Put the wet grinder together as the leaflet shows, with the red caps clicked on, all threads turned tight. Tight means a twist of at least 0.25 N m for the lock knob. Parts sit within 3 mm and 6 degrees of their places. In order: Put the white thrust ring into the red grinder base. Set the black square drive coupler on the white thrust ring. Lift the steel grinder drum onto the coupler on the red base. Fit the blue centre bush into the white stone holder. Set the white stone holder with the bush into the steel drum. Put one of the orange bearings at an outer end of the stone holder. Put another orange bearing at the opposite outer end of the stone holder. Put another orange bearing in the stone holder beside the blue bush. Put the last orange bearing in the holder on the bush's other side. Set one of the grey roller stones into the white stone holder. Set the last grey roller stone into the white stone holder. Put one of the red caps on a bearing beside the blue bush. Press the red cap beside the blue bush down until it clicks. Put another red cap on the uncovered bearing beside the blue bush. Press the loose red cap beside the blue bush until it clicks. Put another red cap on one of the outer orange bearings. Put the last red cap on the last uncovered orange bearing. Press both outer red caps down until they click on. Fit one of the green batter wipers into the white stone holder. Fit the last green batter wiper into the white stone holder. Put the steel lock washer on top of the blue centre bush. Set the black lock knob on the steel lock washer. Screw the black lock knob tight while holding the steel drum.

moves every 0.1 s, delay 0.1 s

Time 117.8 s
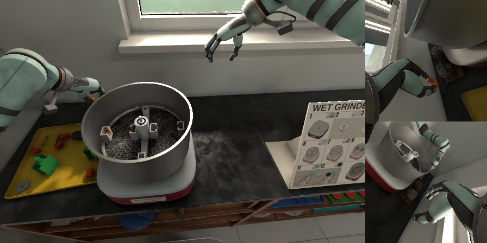C549 R530559362498598521400500490050t512508604i518570605m504571605e594530298 L429588351476590535417500444010t513477604i514445606m505463554e387579266

L530449482499483500500
L531457482499483499500
L532466481500482499500
L538480478500478499500
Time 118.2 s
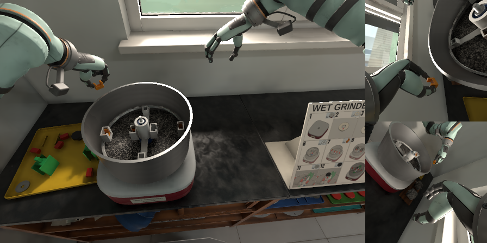C549 R530559362498598521400500490050t512508604i518570605m504571605e594530298 L442569343468590528434500425010t513477604i514445606m505462553e388564274

L545492474499474499500
L550499471499472499500
L553502470500470499500
L552503471500470499500
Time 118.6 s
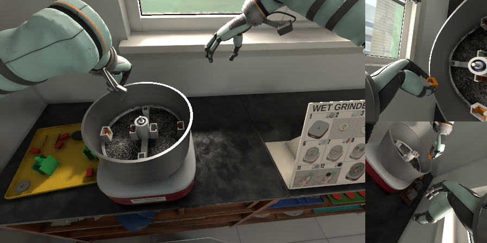C549 R530559362498598521400500490050t512508604i518570605m504571605e594530298 L462566331460591513468499405010t513477604i514445606m505462553e399546285

L547504472500471499500
L535508478501477499500
L523514485501485499500
L511519491500492499500e520505507
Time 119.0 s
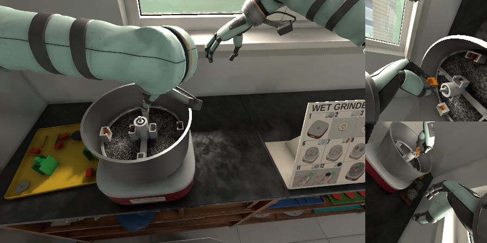C549 R530559362498598521400500490050t512508604i518570605m504571605e593530298 L479570321457590499505501400010t513477604i514445606m505462553e423522291

L503519496e508515507
L499512499
L499503499
hold
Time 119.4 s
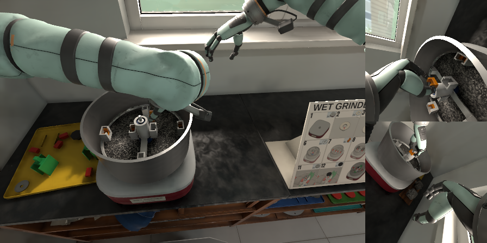C550 R530559361498598521400500490050t512508604i518570605m504571605e594530298 L482576319458591496510500400010t513477604i514445606m505462553e429523293

hold
hold
hold
hold
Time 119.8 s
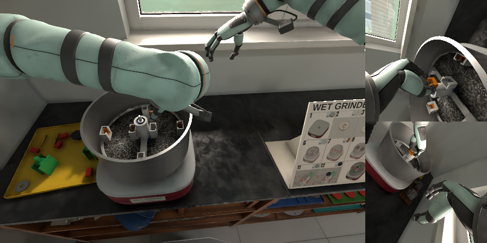C550 R530559362498598521400500490050t512508604i518570605m504571605e593530298 L482576319458591496510501400010t513477604i514445606m505462553e429523293

hold
Lt503488497
L498499499
hold
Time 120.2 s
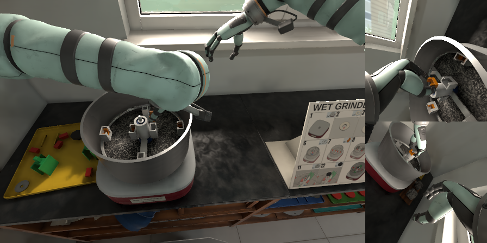C550 R530559361498598521400500490050t512508604i518570605m504571605e594530298 L482576319458591496510500400010t514477605i514445606m505462553e429523293

hold
hold
hold
Lt500488497
hold
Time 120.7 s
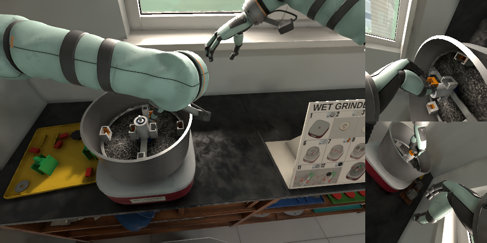C550 R530559362498598521400500490050t512508604i518570605m504571605e594530298 L481577320458591496510500400010t515477605i514445606m505462553e428524293

hold
hold
L498500498500501500500
L497503497499503501500
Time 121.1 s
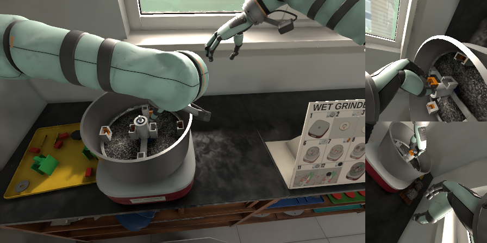C550 R530559362498598521400500490050t512508604i518570605m504571605e594530298 L481577320458591496509500400010t514477605i514445606m505462553e428524293

L497514497
L498523498
L499519499
L499511499
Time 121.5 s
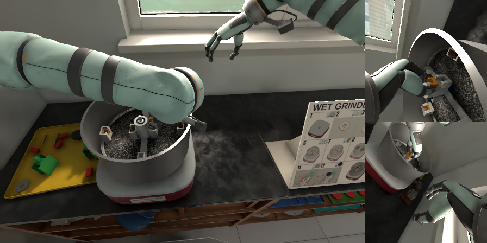C550 R530559362498598521400500490050t512508604i518570605m504571605e594530298 L481584319457590496507499400010t514477605i514445606m505462553e428528294

L500505499
hold
L499499498
hold
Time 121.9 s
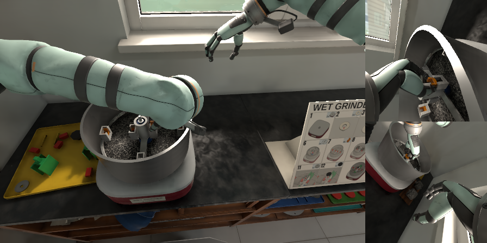C550 R530559361498598521400500490050t512508604i518570605m504571605e594530298 L481586319457590497507500400010t514477605i514445606m505462553e428530295

hold
hold
L499500499t500494499i500506499
L499501499t500499500i500500501
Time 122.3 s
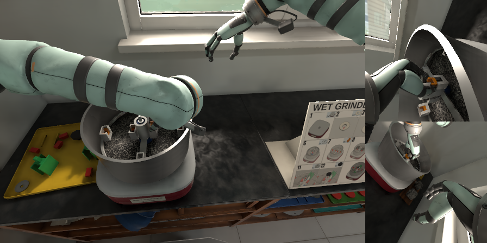C550 R530559361498598521400500490050t512508604i518570605m504571605e594530298 L481586319457590497507500400010t514477605i514445606m505462553e428530295

Lt500501500i500499500
Lt500502500i500499500
Lt500502500i500498499
L499497498t500503500
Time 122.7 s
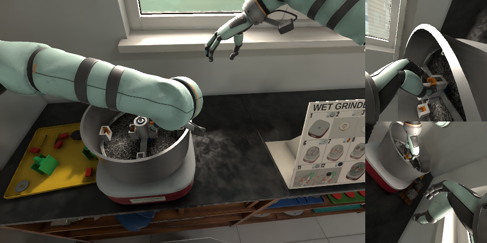C550 R530559361498598521400500490050t512508604i518570605m504571605e594530298 L480587319457590497507500400013t514479605i513443606m505462553e428531295

L500486498t500505500i500495500m500501503e498498499
L499473499t500503500i500496500m500501506
L496464500500502500500m500501506
L493462501500505499500t499500500m500500505
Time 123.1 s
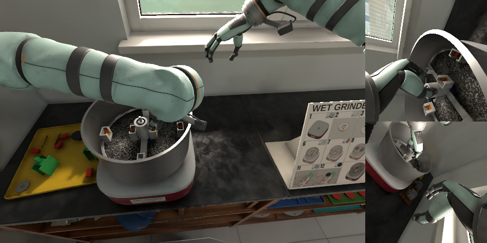C549 R530560362498598521400500490050t512508604i518570605m504571605e593530298 L480580319457590497507500400018t513482605i513439606m505463557e427528294

L482471506500511498500m500500504e467511494
L470482511500518497500e451535493
L457488517499526496500e439557486
L449490520499531495500e438568476
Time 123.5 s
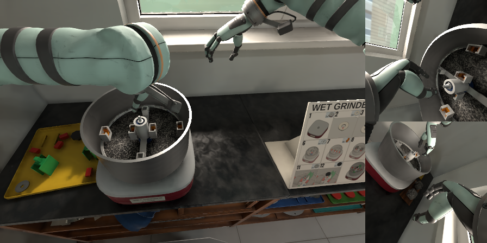C550 R530559362498598521400500490050t512508604i518570605m504571605e593530298 L471569324461592505485499401019t513483605i513438606m505464562e413531290

L444491521499532496500e445565468
L443490521499533497500e458553466
L445490521499533497500e471541470
L446490522498533497500e484529479
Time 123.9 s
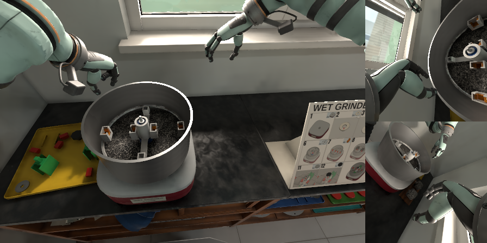C550 R530559362498598521400500490050t512508604i518570605m504571605e594530298 L449565333474595519440499420019t513482605i513438606m505464562e391555278

L445491523497533497500e494516490
L446491523496533498500e502503501
L448491523496532499500
L452491521496531499500
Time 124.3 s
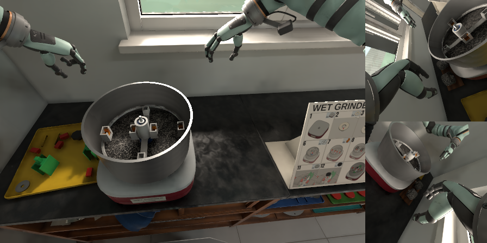C550 R530559362498598521400500490050t512508604i518570605m504571605e594530298 L425561344490597523409500459019t513482605i513438606m505464562e387563272

L464492516497524500500
L476494510499516501500
L488496504500508501500
hold
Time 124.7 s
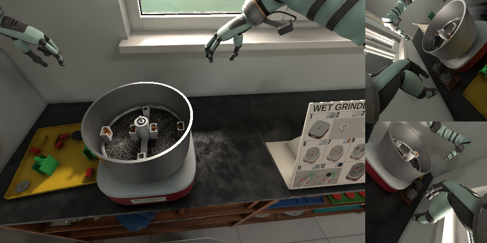C550 R530559362498598521400500490050t512508604i518570605m504571605e594530298 L411559350499598521400501490019t513482605i513438606m505464562e392553279

hold
L501498498500500501500
hold
hold
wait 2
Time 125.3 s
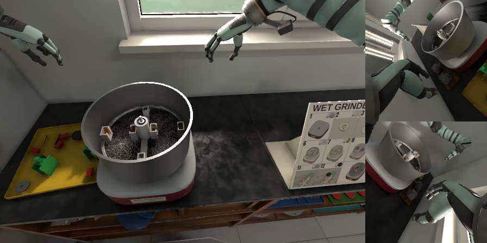C550 R530559362498598521400500490050t512508604i518570605m504571605e594530298 L410559350498598521400500491019t513482605i513438606m505464562e393552280

hold
L502498498
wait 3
Lt500501500i500499500m500500501
Lt500507501i500492501m499499510
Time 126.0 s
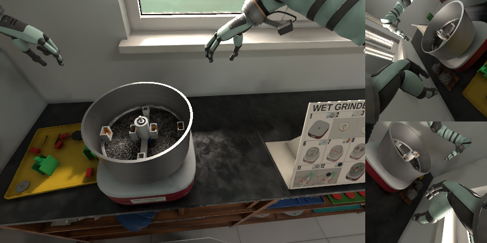C550 R530559362498598521400500490050t512508604i518570605m504571605e594530298 L411559350498598521400500491019t513482605i513438606m505464562e393552280

Lt500517501i502482501m498488530
Lt500524499i502478499m498469539
Lt500522498i502481497m499451532
Li503490497m500461515
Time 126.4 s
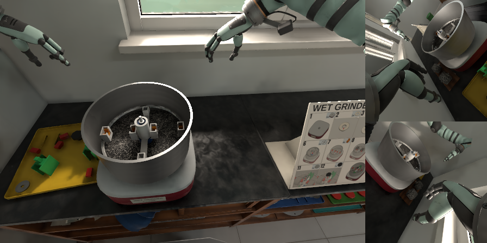C550 R530559362498598521400500490050t512508604i518570605m504571605e594530298 L411559350498598521400500491056t512501606i515418606m503446597e393552280

Lm500476502
Lm500489499
hold
R500501499e498509503 L501502499
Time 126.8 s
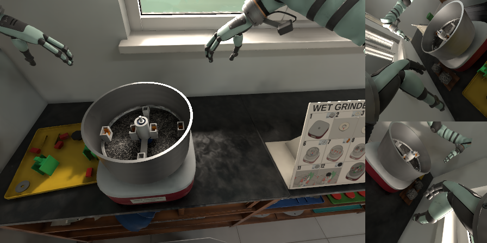C550 R530559362498598521400500490050t512508604i518570605m504571605e594530298 L411559350498598521400500491080t512510603i517412604m503413605e393552280

R500509500e498524508 L501509500e499507502
R500518500499500500500e499537511 L500518500499500500500e495513501
R500525501e500542511 L500524501e492519501
R500525501e501541511 L500524501e492522502
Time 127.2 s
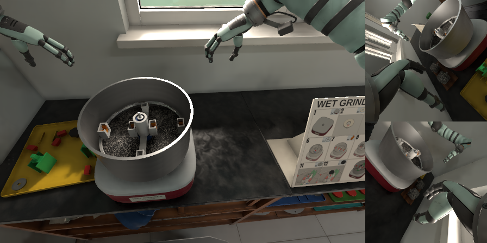C551 R530561360498598520400500490050t512508604i518570605m504571605e594535298 L411561348498598520400500491080t512511603i517411604m503411605e391551277

R501520499e501535509 L500520499e493522503
R501515497500500500500e501529508 L501516498e494519503
R501516497e501528508 L501515497e494518503
R500516498e500529509 L501515497e494519503
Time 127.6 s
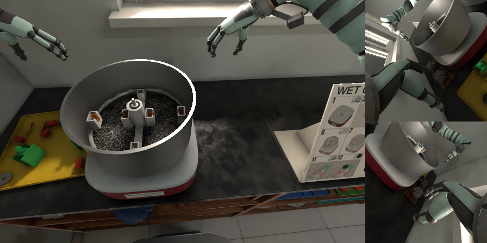C553 R531559354498598520400500491050t512508604i518570605m504571605e597539295 L412559342498598520400500491080t512511603i517411604m503411605e388549271

R500515498e500529509 L500516498e494519503
R501512498e501527509 L500513498e494517503
R501505497501500500500e500522508 L501505497501500500500e495512503
R500498496e499511505 L501497496e498504502
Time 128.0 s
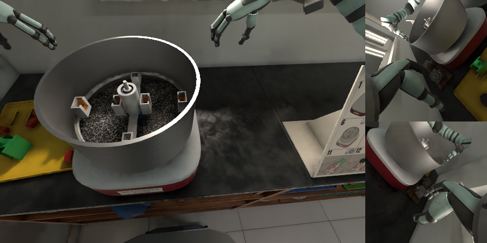C557 R532554346498598520400500491050t512508604i518570605m504571605e599539291 L412554335498598520400500491080t512511603i517411604m503411605e385545264

Re498502502
R501497497
hold
hold
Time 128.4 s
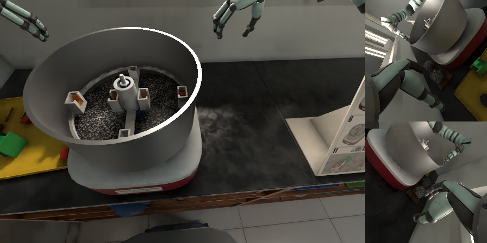C557 R532551345498598521400500491050t512508604i518570605m504571605e599539291 L413551334498598521400500491080t512511603i517411604m503411605e384543263

hold
hold
hold
hold
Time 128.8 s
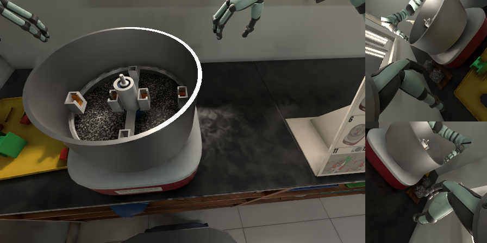C557 R532551345498598521400500491050t512508604i518570605m504571605e599539291 L413551334498598521400500491080t512511603i517411604m503411605e384543263

hold
hold
hold
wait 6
R489491500501500500500t500495500i500505500m500505500
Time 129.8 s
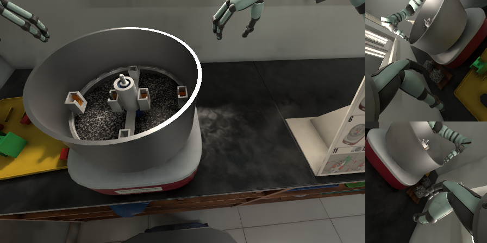C557 R532551345498598521400500491050t512508604i518570605m504571605e599539291 L413551334498598521400500491080t512511603i517411604m503411605e384543263

R476483501t500489500i500511500m500510500
R464476502501499500500t500485500i500516500m500515500
R456473504502499501500t500486499m500514500
R452483509502499501500i500508499
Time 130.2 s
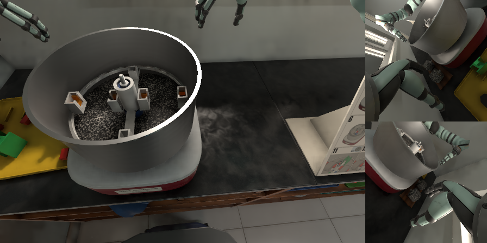C557 R520544346498598522401500490076t512495605i518584605m504583605e591535295 L413551334498598521400500491080t512511603i517411604m503411605e384543263

R452498514502499500500
R450508519502499500500
R449514521502499501500
R457521516
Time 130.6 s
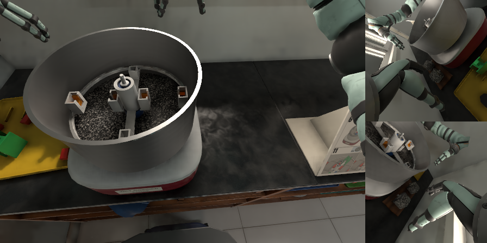C557 R498544353498597523401500488081t512490603i518588605m504589605e570532301 L413551334498598521400500491080t512511603i517411604m503411605e384543263

R467528511502500501500
R477542506
R484554503
R486559502
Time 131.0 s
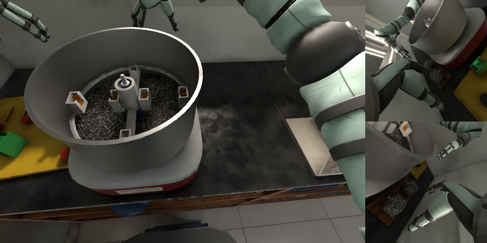C557 R484560358497597525401500488081t512490603i518588605m504589605e556537302 L413551334498598521400500491080t512511603i517411604m503411605e384543263

R486557501
R489545500
R493529499501500500500e491513499
R497514499
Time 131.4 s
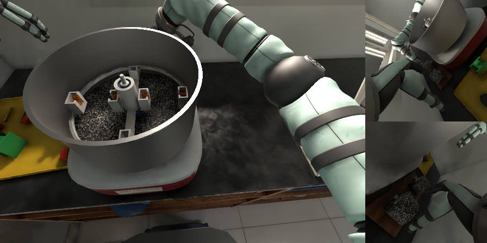C557 R478582359497597525401500488081t512490603i518588605m504589605e553551302 L413551334498598521400500491080t512511603i517411604m503411605e384543263

hold
hold
hold
hold
hold
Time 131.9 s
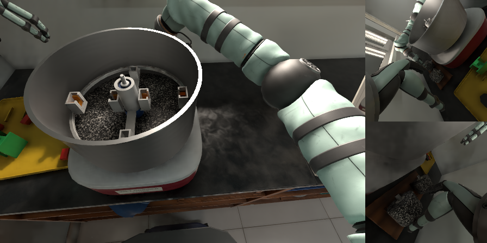C557 R478585359497597525401500488081t512490603i518588605m504589605e552552302 L413551334498598521400500491080t512511603i517411604m503411605e384544263

R501498498
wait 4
R502498498
hold
R502498498
hold
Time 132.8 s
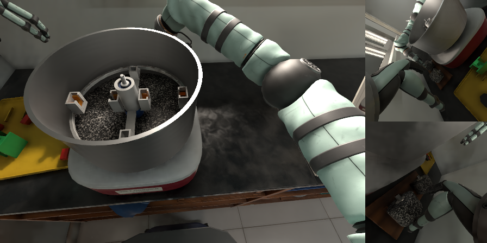C557 R478584359497597525401500488081t512490603i518588605m504589605e552552302 L413551334498598521400500491080t512511603i517411604m503411605e384544263

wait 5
R503500498
R505502497
R504504497
R502507498
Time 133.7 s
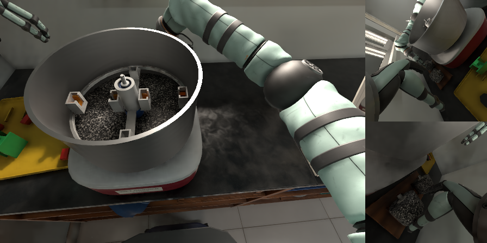C557 R479585359497597525401500488081t512490603i518588605m504589605e554553302 L413551334498598521400500491080t512511603i517411604m503411605e384544263

R501511499
R501515499
R501516498
R502517498
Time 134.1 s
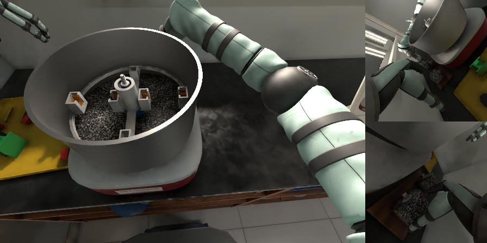C557 R479592359497597525401500488081t512490603i518588605m504589605e554556302 L413551334498598521400500491080t512511603i517411604m503411605e384544263

R502516499
R501515498
R501509498
hold
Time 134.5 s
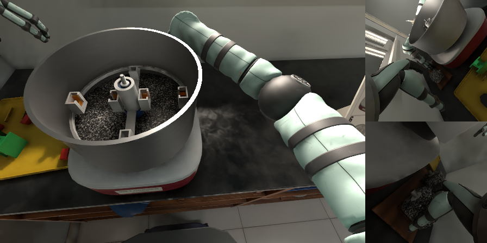C557 R479599359497597525401500488081t512490603i518588605m504589605e554561301 L413551334498598521400500491080t512511603i517411604m503411605e384544263

hold
hold
hold
Ri500501500
hold
hold
R501498498
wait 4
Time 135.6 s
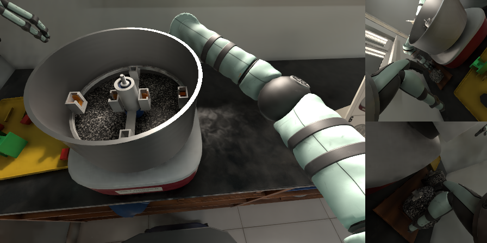C557 R479599359497597525401500488081t512490603i518590604m504589605e554561301 L413551334498598521400500491080t512511603i517411604m503411605e384544263

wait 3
R501499498t500502501i500494501m500497500
R501500498t500508501i500489501m500491500
R501500499t500512501i500492501m500488500
Rt501510503i500495502m500498501
Rt502530505i500483503m500495501
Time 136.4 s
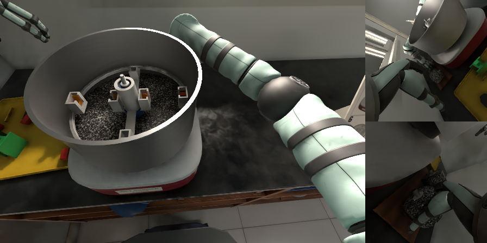C557 R479600359497597525401500488081t512489601i518585604m504584605e553561301 L413551334498598521400500491080t512511603i517411604m503411605e384544263

Rt503547502i499469501m500487500
Rt503550497i499463500m500483500
R501498498t502548495i499463498m500481499
R501489498
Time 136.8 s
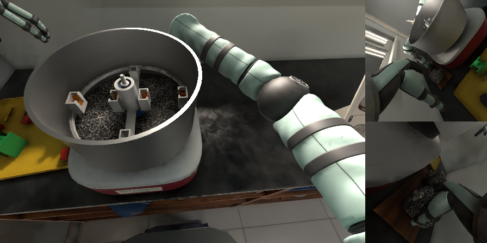C557 R479599359497597525401500488071t513499606i517583605m504583606e553561301 L413551334498598521400500491080t512511603i517411604m503411605e384544263

R501476499
R501457498
R501443496
R502440497
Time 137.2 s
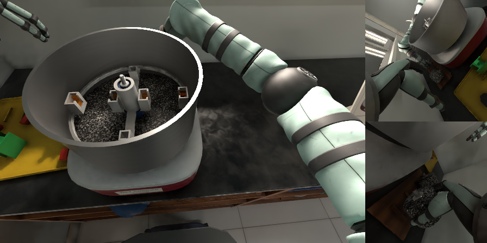C557 R479588358497597525401500488071t513498606i517582605m504583606e554557301 L413551333498598521400500491080t512511603i517411604m503411605e384543262

R501441498
R501443497500502500500e491466498
R502443495501503500500e493466498
R503443492501505501500e495468497
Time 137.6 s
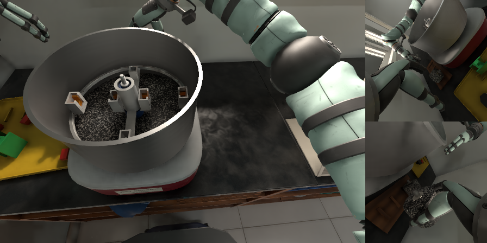C557 R479564358498597526401500489072t513498605i517582605m504583606e552542302 L413551334498598521400500491080t512511603i517411604m503411605e384543262

R504443488500508501500e498469495
R504445486500509500500e496469494
R504450485500510500500e498472493
R504461484500512500500e504477494
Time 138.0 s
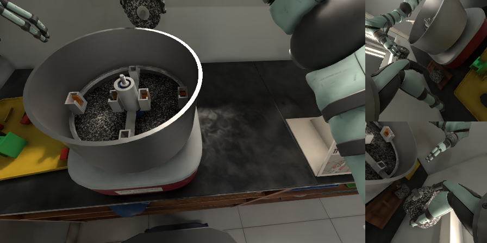C557 R480541354500597526400500501072t513498605i517582605m504583606e552529300 L413551334498598521400500491080t512511603i517411604m503411605e384543262

R505473481500514500500
R506484478500517500500t500547495
R506490477500518500500
R506494475500518501500
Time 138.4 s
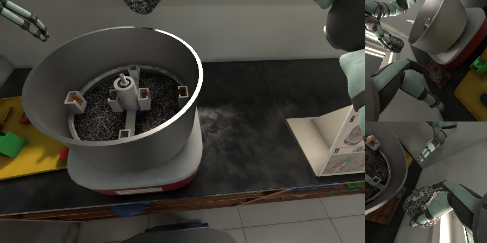C557 R482531346507596525403500524072t513498605i517582605m504583606e558520298 L413551333498598521400500491080t512511603i517411604m503411605e384543262

R506496475500519501500
R506497475500519500500
R506496476499519500500
R506496476499519500500
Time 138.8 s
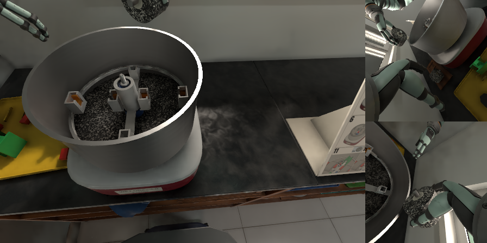C557 R484531336513596523414500551072t512498605i517582605m504583606e565514296 L413551333498598521400500491080t512511603i517411604m503411605e384543262

R506496476500519500500
R506496476500519501500
R506495476500519501500
R506496476499519500500
